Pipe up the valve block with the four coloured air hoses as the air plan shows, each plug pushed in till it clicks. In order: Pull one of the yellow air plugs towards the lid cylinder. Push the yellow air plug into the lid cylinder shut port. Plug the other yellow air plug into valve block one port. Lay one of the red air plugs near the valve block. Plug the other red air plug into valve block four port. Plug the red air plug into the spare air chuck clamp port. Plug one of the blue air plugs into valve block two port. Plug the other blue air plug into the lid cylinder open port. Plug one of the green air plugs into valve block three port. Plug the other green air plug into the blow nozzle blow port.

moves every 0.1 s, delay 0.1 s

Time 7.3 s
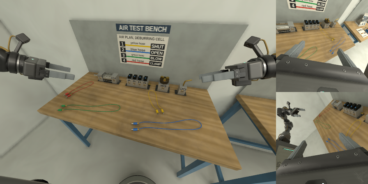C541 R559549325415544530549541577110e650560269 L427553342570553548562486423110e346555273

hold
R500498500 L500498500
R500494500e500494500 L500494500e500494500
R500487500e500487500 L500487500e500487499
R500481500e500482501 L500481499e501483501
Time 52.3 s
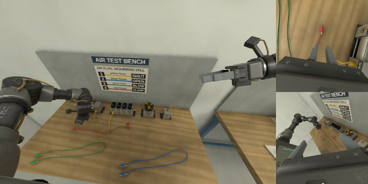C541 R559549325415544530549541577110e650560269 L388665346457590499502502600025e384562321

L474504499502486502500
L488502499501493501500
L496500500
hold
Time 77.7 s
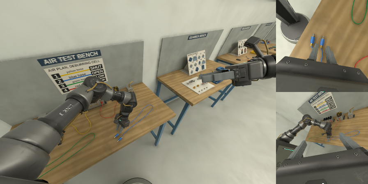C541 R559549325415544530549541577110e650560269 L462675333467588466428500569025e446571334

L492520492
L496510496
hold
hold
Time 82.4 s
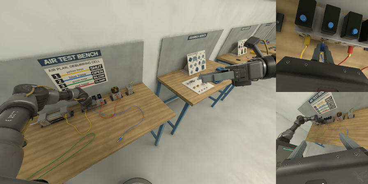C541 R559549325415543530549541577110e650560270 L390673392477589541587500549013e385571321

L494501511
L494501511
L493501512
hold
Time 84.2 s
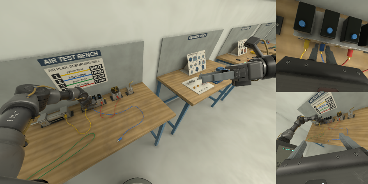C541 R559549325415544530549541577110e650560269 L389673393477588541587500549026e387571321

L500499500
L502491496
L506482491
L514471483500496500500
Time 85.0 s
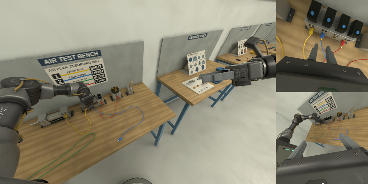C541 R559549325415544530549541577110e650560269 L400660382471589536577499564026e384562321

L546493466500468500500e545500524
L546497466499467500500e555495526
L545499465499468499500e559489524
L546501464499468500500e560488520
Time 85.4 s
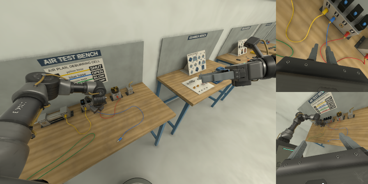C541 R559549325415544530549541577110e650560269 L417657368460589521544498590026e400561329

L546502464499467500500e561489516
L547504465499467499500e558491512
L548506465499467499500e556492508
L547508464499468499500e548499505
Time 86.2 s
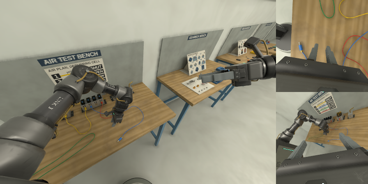C541 R559549325415544530549541577110e650560269 L454662341460590483459499591026e439558336

L542510470499473498500e518512499
L533508477500479499500e513508498
L522506484500485499500
L511503492
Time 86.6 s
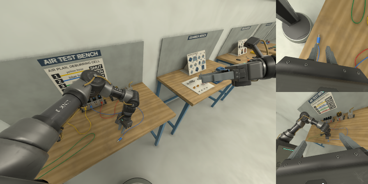C541 R559549325415544530549541577110e650560269 L470666330469590471431499572026e447563335

L504501497499497499500
hold
L499500500500500500500
hold
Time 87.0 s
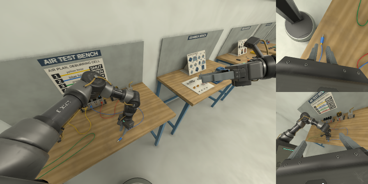C541 R559549325415544530549541577110e650560269 L472666329471591469428500569026e447565335

L500500500
L499505498
L496515496
L491526493
L489534490
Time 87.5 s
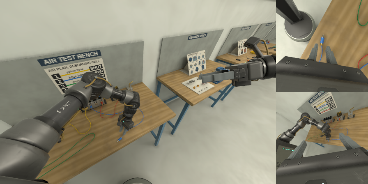C541 R559549325415544530549541577110e650560269 L471669328471591469428500569026e447567335

L489534489
L492526491
L495515495
L498506498
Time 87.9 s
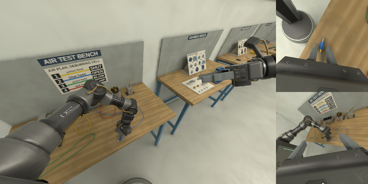C541 R559549325415544530549541577110e650560269 L467681324471590469428500569026e445576333

hold
hold
L500500500500500500474
hold
hold
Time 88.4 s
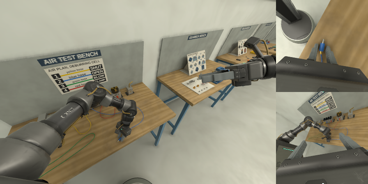C541 R559549325415544530549541577110e650560269 L467683324471591469428500569026e445577333

hold
hold
hold
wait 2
L501489501
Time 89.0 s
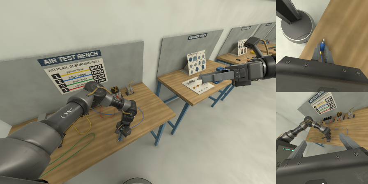C541 R559549325415544530549541577110e650560269 L467683324471591469428500569014e445577333

L499476503500501500500e496479505
L489463505500506500500e488466507
L474457505500511500500
L454467505500517500500
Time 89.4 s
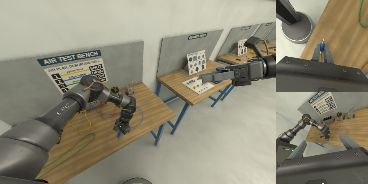C541 R559549325415543530549541577110e650560269 L464672325469591471431500573013e443570335

L438481504500522500500
L429492503500524501500e457482499
L429494503500525501500e456481495
L430494503500525501500e451487492
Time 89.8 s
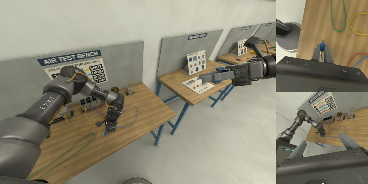C541 R559549325415544530549541577110e650560269 L440665327462591482456500590014e427559336

L431494503500525500500e442494488
L430495503500525500500e438496483
L429496503500525500500e432498476
L430498503500525501500e432500468
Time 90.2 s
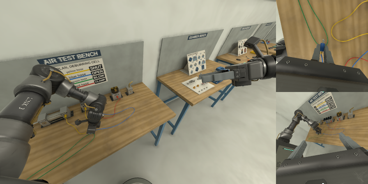C541 R559549325415543530549541577110e650560269 L412663328458591495489500599014e405555331

L430499503500525501500e427505458
L431500503500525500500e422508445
L431501502501525500500e420515429
L431502503501526500500e425518417
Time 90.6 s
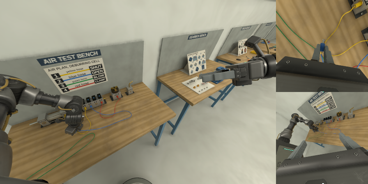C541 R559548325415544530549541577110e650560269 L385662329459591509523501597014e376556315

L429503503501525501500e438514415
L429503503501525501500
L431504503501525500500
L433504504501526500500
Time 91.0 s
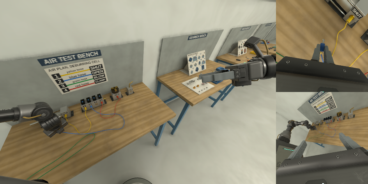C541 R559549325415544530549541577110e650560269 L358664331464591522554501584014e352561284

L434504505501526500500
L434505506501525500500
L436507509502523499500
L447511517502517499500
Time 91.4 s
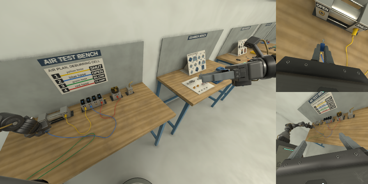C541 R559549325415544530549541577110e650560269 L331667332474591533579501561013e344561264

L459514526501512500500
L474514529
L485512525
L494507515
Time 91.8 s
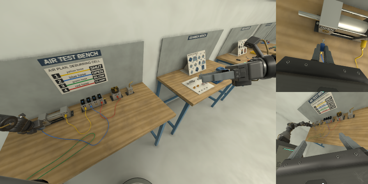C541 R559549325415544530549541577110e650560269 L316672340479591537587500549013e346564271

hold
hold
hold
L501500501
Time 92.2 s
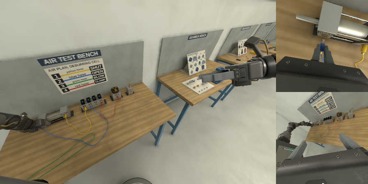C541 R559549325415544530549541577110e650560269 L314673343479590537587500549013e348566276

hold
hold
L501500501
L500500501
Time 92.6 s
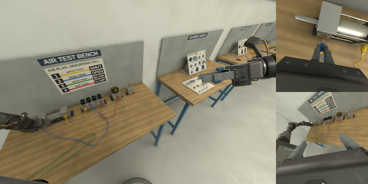C541 R559549325415544530549541577110e650560269 L315673343479590537587500549013e348566276

hold
hold
hold
L498500503
L496500506
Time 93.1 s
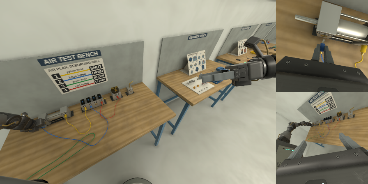C541 R559549325415544530549541577110e650560269 L315673344479590537587500549013e348567276

L495500508
L495500508
L496500508
L496499508500500500500
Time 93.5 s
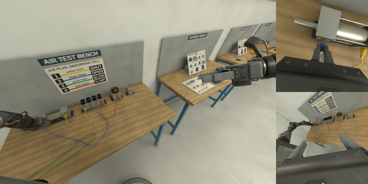C541 R559549325415544530549541577110e650560269 L313673346479591537587500549013e350568279

L495500510
L495500510
L495500510
L494500512
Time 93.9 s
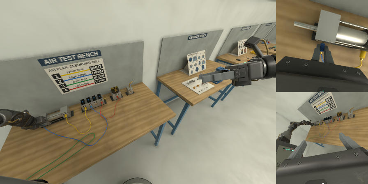C541 R559549325415543530549541577110e650560270 L312673348480591536587500549013e351569283

hold
L495500509
hold
hold
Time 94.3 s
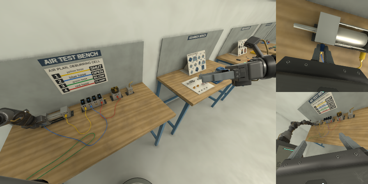C541 R559549325415543530549541577110e649560270 L311673350480591535587500549013e352570285

hold
L499500503
L501500499
L502500498
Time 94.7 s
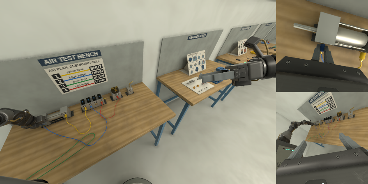C541 R559549325415543530549541577110e650560270 L311673349480591536587500549013e352570284

hold
hold
L502499500500500499513
L502499501
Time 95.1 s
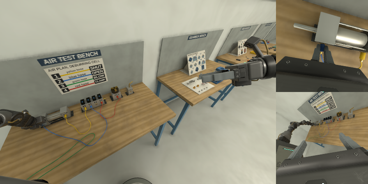C541 R559549325415544530549541577110e650560269 L311673349479590537587500550013e351569282

hold
L501499501500501500500
hold
L500499499
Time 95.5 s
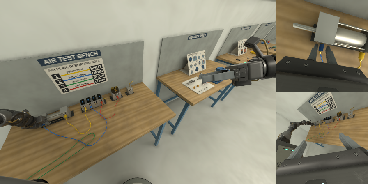C541 R559549325415544530549541577110e650560269 L311673349479591537587500549026e351569282

L502491496
L506479491
L515464487500501500500
L526456483500503500500
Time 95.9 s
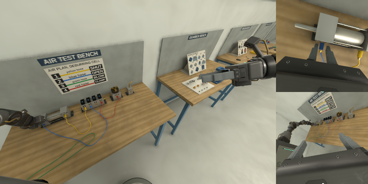C541 R559549325415544530549541577110e650560269 L313670347479591537587500549026e349566278

L538457484500506500500
L544464488501508500500
L540474493501508500500
L529484496500506500500
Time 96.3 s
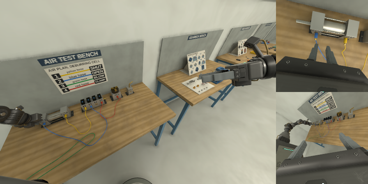C541 R559549325415543530549541577110e650560270 L326653342481590539590500543026e343559262

L515493499
hold
L501500500500500499500
hold
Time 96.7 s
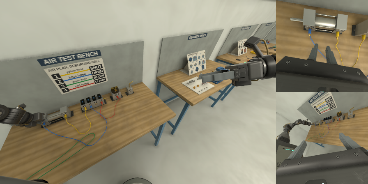C541 R559549325415544530549541577110e650560269 L333649340483590540592500538026e342558257

hold
hold
hold
L499500499
L499500498
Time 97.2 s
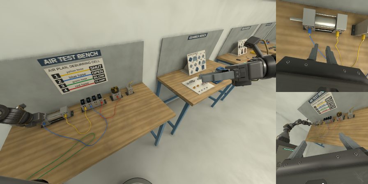C541 R559549325415544530549541577110e650560269 L333649340484590540592499538026e342558257

hold
hold
hold
hold
B500500504
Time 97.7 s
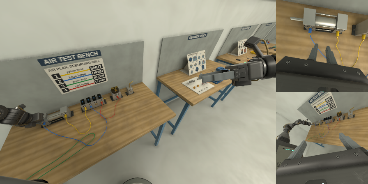C541 R559549325415544530549541577110e650560269 L333649340484590540592499538026e342558257

B500500510
B500500518
B500500526
R498500500 L499500499 B500500533
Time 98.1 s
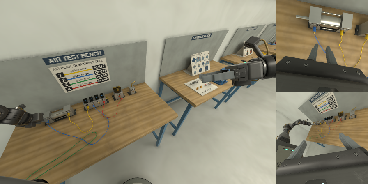C541 R559549325415543530549541577110e650560268 L333649340484590540592500538026e342558258

B500500540
L499500499 B500500546
B500500552
B500500558
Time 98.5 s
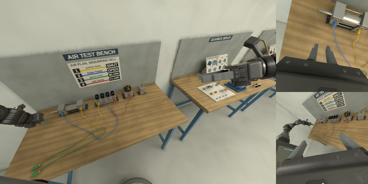C541 R559549325415544530549541577110e651560266 L333649340484590540592499538026e343558260

B500500563
R499499500 L499500499 B500500568
B500500570
R499500500 B499500575
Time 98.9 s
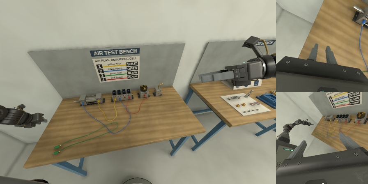C541 R559549325415544530549541577110e651560265 L333649339484590540592499538026e343558260

B499500579
B500500581
B500500581
L500500500 B500500581
